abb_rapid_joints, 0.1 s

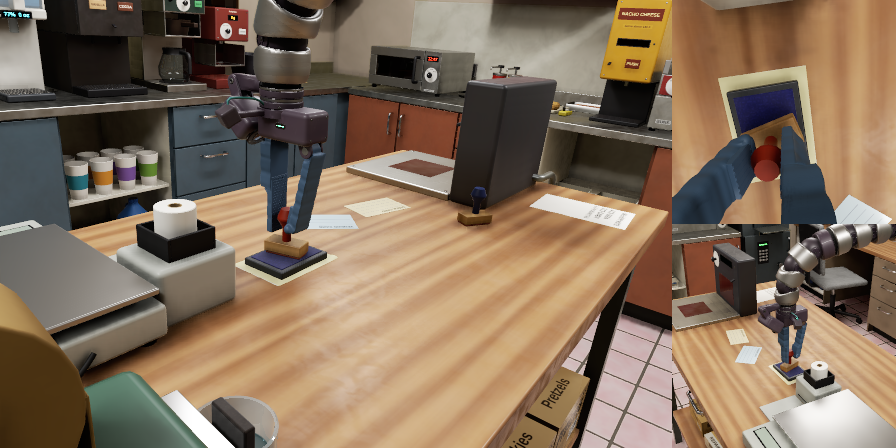R joints 39 29 -6 5 0 25 77, 629 -361 63, -1 0 -100, 97 -24 -1, 24. Torso joints 369. Camera 267 313 361, 34 -87 -36, -92 -39 7
MoveAbsJ [39.5,28.6,-6.0,5.0,0.5,24.8,76.5], vmax, fine, tool0;
g_MoveTo 24.3;
Set_torso [369.1];

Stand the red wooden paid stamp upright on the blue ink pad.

MoveAbsJ [39.4,28.9,-6.0,4.7,0.4,25.0,76.5], vmax, fine, tool0;
g_MoveTo 39.3;
